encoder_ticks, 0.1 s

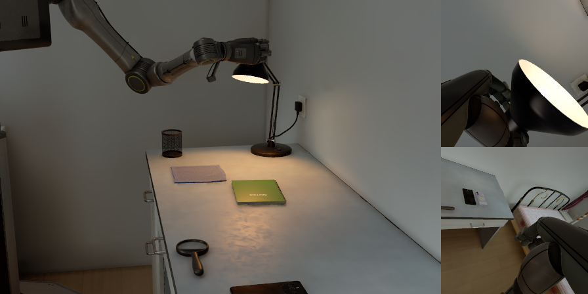R joints 31 50 98 46 -88 14, 688 -496 389, 0 0 -100, 100 0 0, 114, tips 18 -13 147, 25 124 148, 5 125 149, -15 125 145, -33 123 122. L joints 25 30 92 -51 -81 -27, 635 675 417, -30 95 -1, -95 -30 6, 49, tips 18 -23 148, 25 -88 149, 5 -90 149, -15 -85 145, -32 -102 131. Torso joints 936. Camera 1740 -1142 655, -55 79 -27, 82 57 0
2395,2613,3163,2568,1048,2212,114,18,-13,147,25,124,148,5,125,149,-15,125,145,-33,123,122,2327,2389,3091,1464,1123,1736,49,18,-23,148,25,-88,149,5,-90,149,-15,-85,145,-32,-102,131,936

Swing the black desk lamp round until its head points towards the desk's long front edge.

2395,2613,3163,2568,1048,2213,114,18,-13,147,25,124,148,5,125,149,-15,125,145,-33,123,122,2326,2389,3092,1460,1122,1740,50,18,-22,148,25,-89,149,5,-90,149,-15,-86,145,-32,-104,131,936
